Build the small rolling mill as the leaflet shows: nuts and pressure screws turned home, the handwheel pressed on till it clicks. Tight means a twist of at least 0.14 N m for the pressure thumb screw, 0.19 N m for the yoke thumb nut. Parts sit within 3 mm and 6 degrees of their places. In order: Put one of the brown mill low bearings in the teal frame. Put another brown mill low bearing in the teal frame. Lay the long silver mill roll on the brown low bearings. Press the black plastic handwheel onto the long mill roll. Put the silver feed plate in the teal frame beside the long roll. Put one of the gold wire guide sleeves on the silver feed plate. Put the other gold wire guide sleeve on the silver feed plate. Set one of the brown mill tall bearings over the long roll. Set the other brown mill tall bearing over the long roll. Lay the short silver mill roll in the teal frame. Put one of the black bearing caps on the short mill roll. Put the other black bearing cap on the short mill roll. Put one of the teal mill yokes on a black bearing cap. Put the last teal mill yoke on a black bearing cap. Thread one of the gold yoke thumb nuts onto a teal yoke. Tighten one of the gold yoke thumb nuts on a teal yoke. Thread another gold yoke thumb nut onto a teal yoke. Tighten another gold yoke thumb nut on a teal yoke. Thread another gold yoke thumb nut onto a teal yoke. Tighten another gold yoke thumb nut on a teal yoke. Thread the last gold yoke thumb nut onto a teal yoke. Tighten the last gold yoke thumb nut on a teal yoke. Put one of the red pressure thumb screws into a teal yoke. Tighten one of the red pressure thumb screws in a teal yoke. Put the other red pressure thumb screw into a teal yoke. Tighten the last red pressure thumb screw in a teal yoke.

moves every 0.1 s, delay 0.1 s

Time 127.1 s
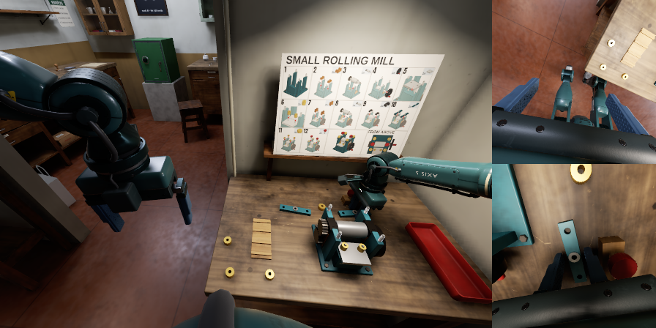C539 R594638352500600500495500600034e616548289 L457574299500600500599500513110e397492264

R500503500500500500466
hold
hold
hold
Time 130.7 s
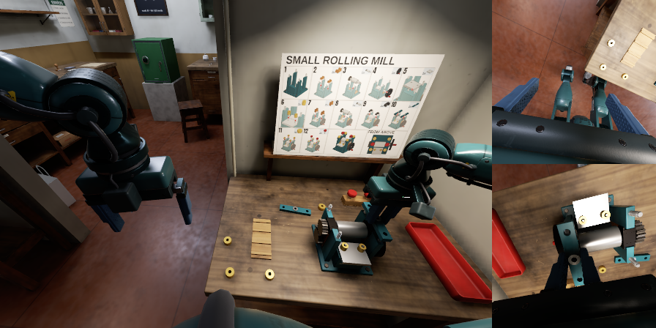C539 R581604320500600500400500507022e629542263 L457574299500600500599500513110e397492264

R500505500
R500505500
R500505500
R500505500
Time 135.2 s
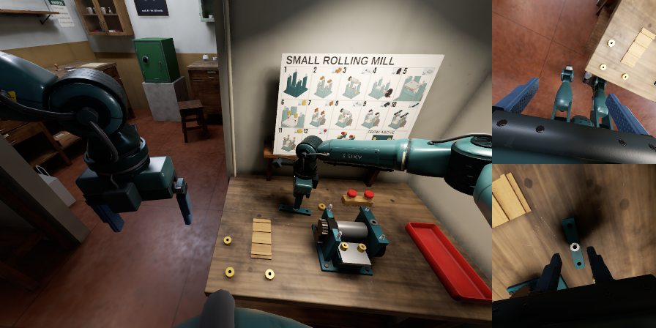C539 R542627355500600500521500598043e594547308 L457574299500600500599500513110e397492264

R501510500
R502520501
R502524501
R501521500
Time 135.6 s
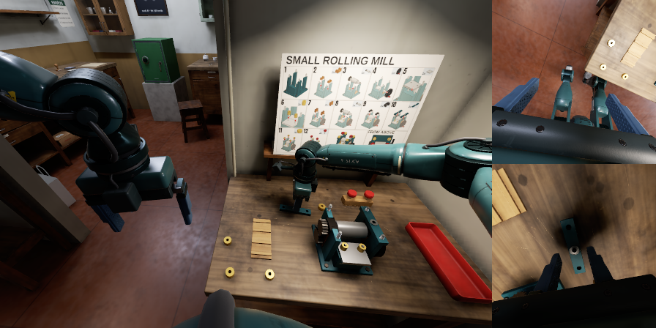C539 R542632355500600500521500598043e594549308 L457574299500600500599499513110e397492264

R500516500
R500510500
R499506500
R500503500500500500460
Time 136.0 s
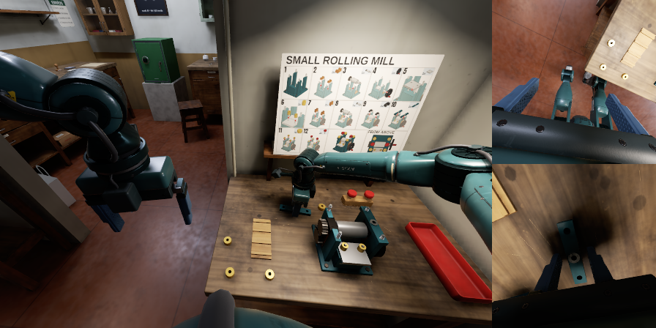C539 R542638355500600500521500598043e592553308 L457574299500600500599499513110e397492264

R500501500500500500460
R500500500500500500463
R500500500
hold
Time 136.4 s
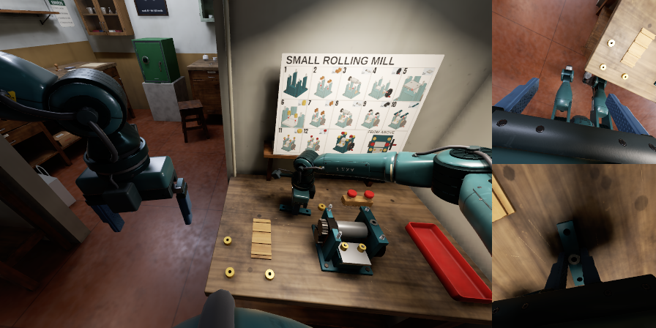C539 R542639355500600500521500598022e592553308 L457574299500600500599499513110e397492264

hold
R500498500
R500489500500499500500
R500476500500496500500
R501460498500485501500
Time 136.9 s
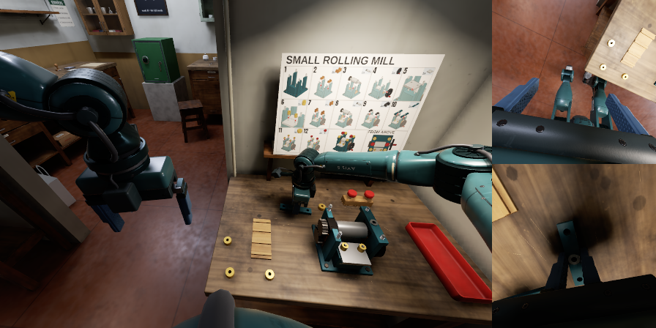C539 R542636355500600500520500598022e592552308 L457574299500600500599500513110e397492263

R502450496500472500500
R504448492500463500500
R505451487500458500500e516476489
R507458482500457500500e516479488
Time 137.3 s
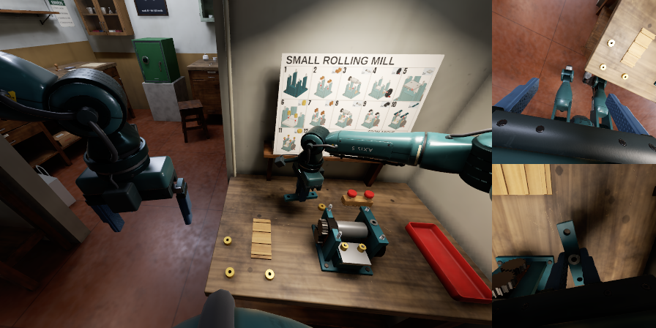C539 R543616353499600500478500597022e598544305 L457574299500600500599499513110e397492263

R509464477500457500500e517484486
R511470472499457500500e522489481
R514475467499457500500e525492477
R516481461500458499500e525495474
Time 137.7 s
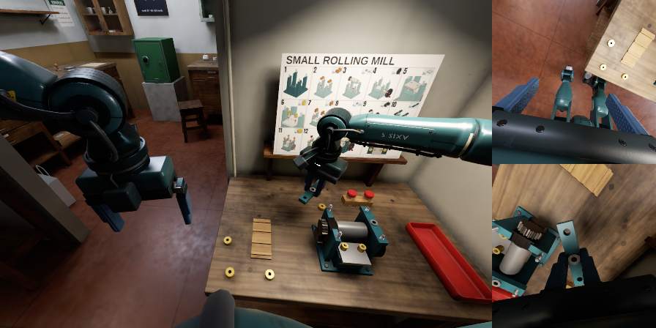C539 R548602343499600500425499566022e606537299 L457574299501600500599499513110e397492264

R518485457500459499500e528498469
R517493459499465500500e525503470
R514500466499474500500e519504475
R508509479499485500500e511506485
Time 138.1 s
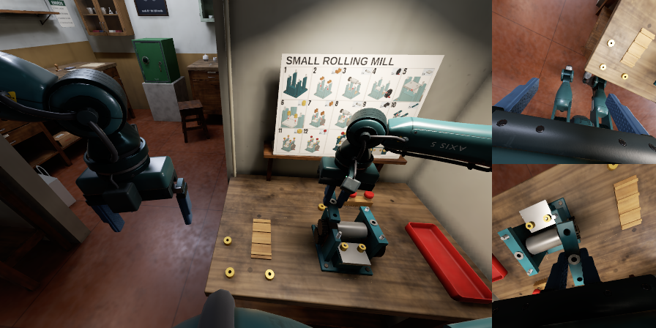C539 R555597326499600500401499517022e617536287 L457574299501600500599499513110e397492264

R503512492500494500500e503504495
R500510499
hold
hold
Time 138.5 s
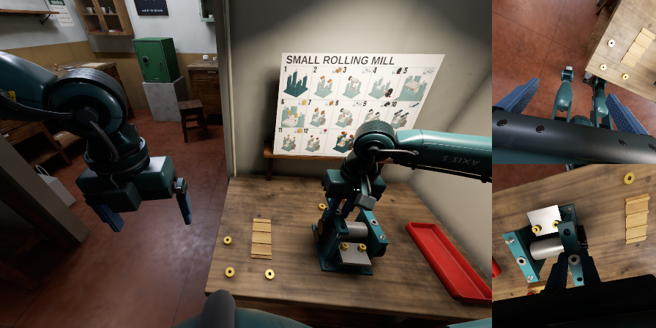C539 R556601322499600500400499507022e620538283 L457574299500600500599500513110e397492263

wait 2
R500500499
R501502499
R501504499
R500505500
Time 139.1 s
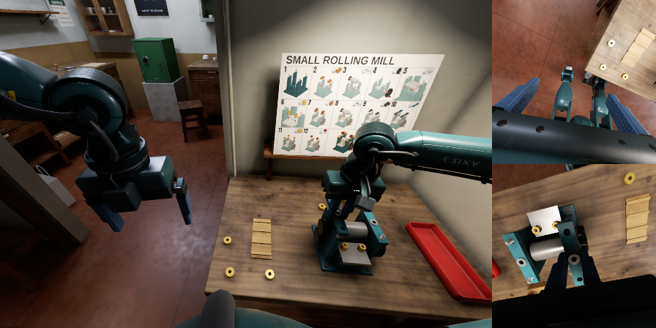C539 R556601322499600500400499508022e620538283 L457574299500600500599499513110e397492264

R499505500
R500505500
R500505500
R500506500
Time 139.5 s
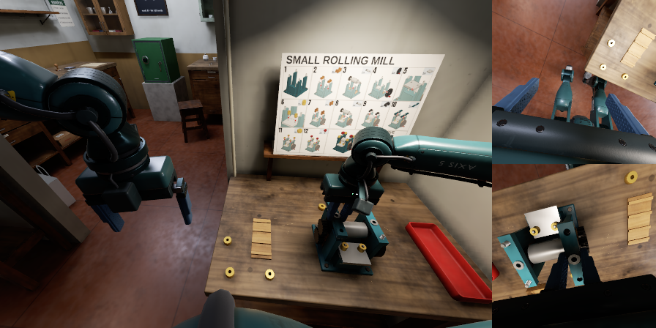C539 R556604322499600500400499508022e620539283 L457574299500600500599499513110e397492263

R500506500
R500505500
R500505500
R500505500
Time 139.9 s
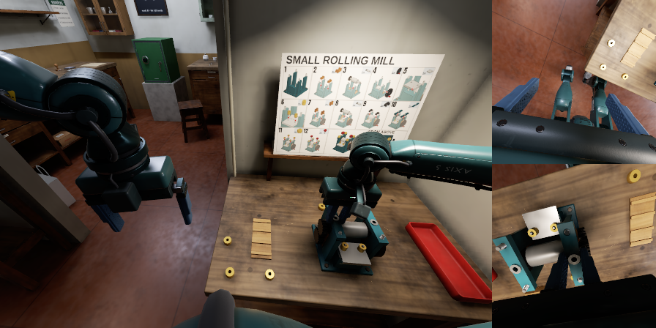C539 R556607322499600500400499508022e620540283 L457574299500600500599500513110e397492263

R500505500
R500504500
hold
hold
R500500500
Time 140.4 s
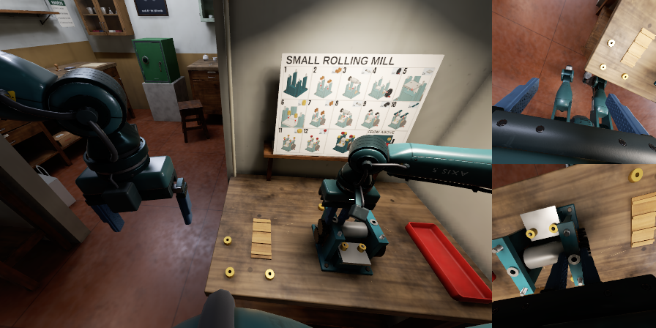C539 R556608322499600500400499508022e620540284 L457574299500600500599499513110e397492264

hold
hold
hold
R500499500
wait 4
R500500500500500500510
R500500500500500500509
hold
hold
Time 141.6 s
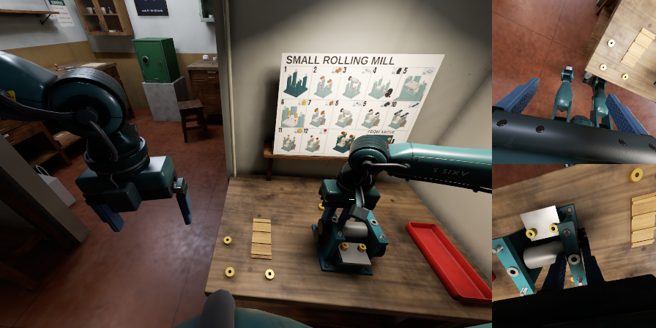C539 R556608322499600500400499508031e620540283 L457574299500600500599499513110e397492264

R500495500
R500486500
R489482500
R469487501
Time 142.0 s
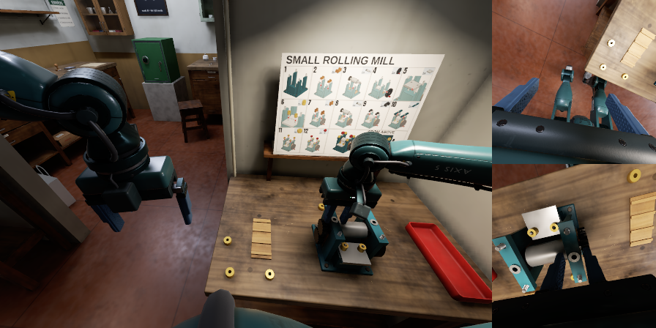C539 R556605322499600500400499508031e620539283 L457574299500600500599500513110e397492263

R454497502499500499512
R447506503
R446511503500500500500e459497539
R446512502e458499535
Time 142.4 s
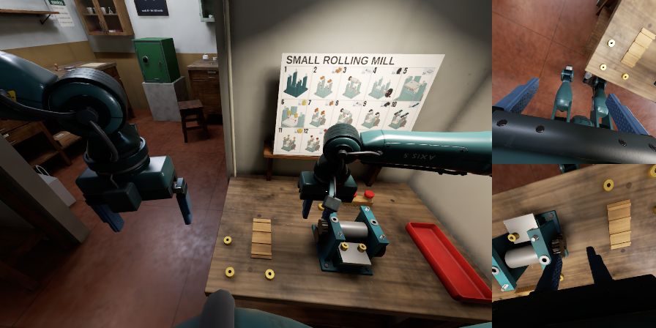C539 R540603323500600499400500508043e609538296 L457574299500600500599500513110e397492263

R447512502
R446513502
R447514503
R448515502
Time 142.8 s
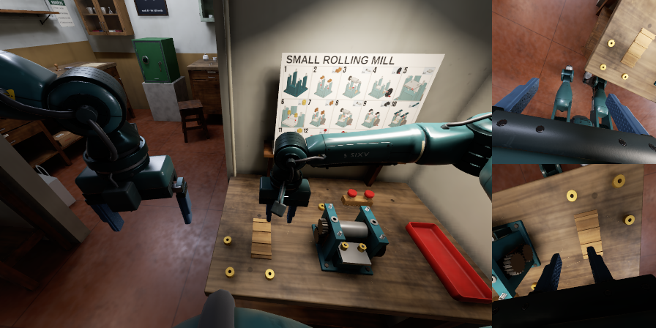C539 R517608324500600500400500508043e589539310 L457574299500600500599500513110e397492263

R449516502
R449519503
R455522502
R464524501
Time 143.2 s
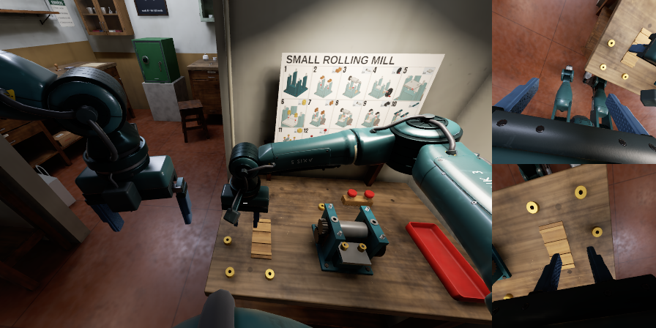C539 R495615325500600499400500508043e568544317 L457574299500600500599500513110e397492263

R476523502
R488520502
R495514501
hold
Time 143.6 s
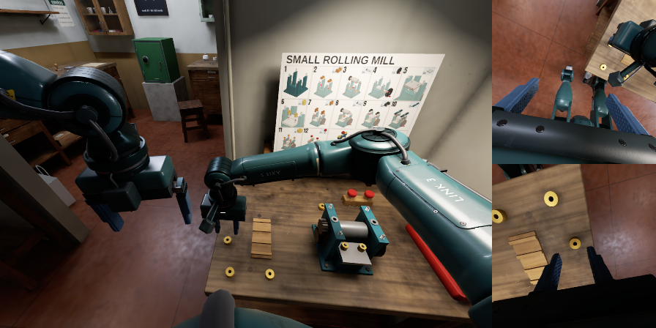C539 R484625325500600499400500508043e556550318 L457574299500600500599500513110e397492263

hold
hold
R501510500
R501521500
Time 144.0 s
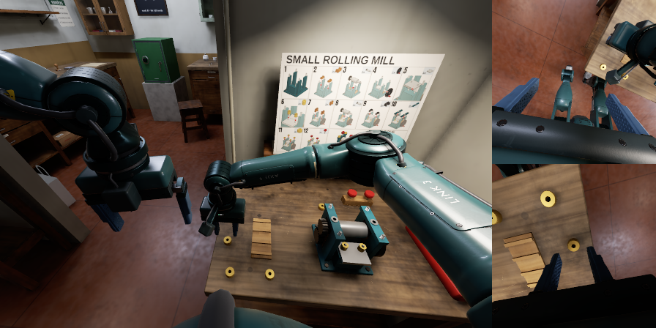C539 R484626325500600500400500508043e556551318 L457574299500600500599499513110e397492263

R500525499
R500521500
R500515500
R500510501
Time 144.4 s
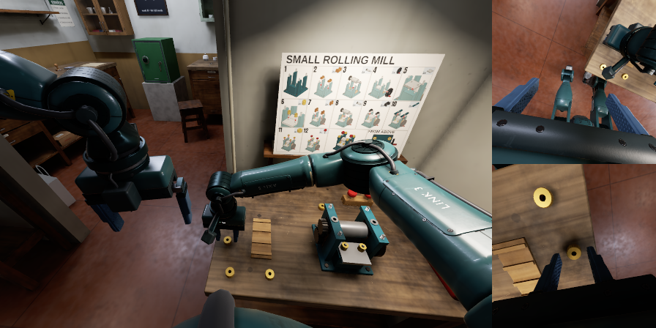C539 R484635325500600499400500508043e555556317 L457574299500600500599499513110e397492263

R500506500
R500504500
hold
hold
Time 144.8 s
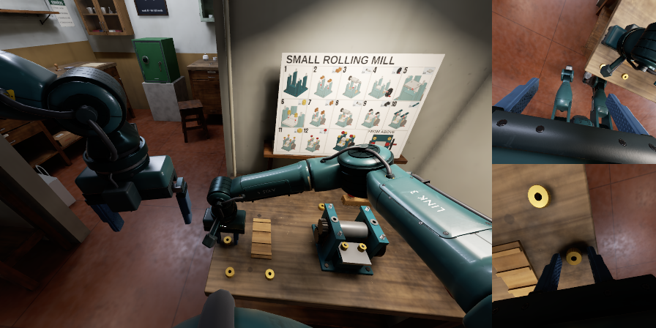C539 R484638325500600500400500508043e554558317 L457574299500600500599499513110e397492263

R500500500500500500460
R500499500500500500460
R500499500500500500460
hold
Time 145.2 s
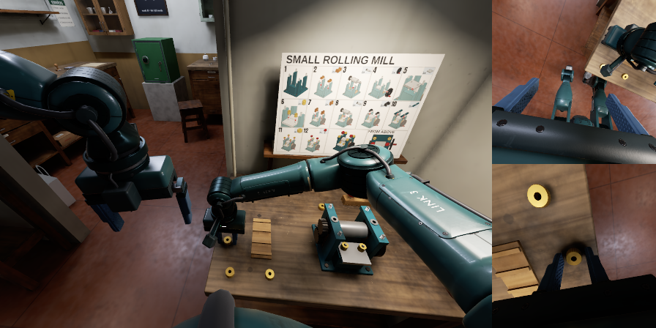C539 R484638325500600500400500508031e554558317 L457574299500600500599499513110e397492263

hold
hold
R500499500
R500490500e503491501
R502478500500499500500e506485502
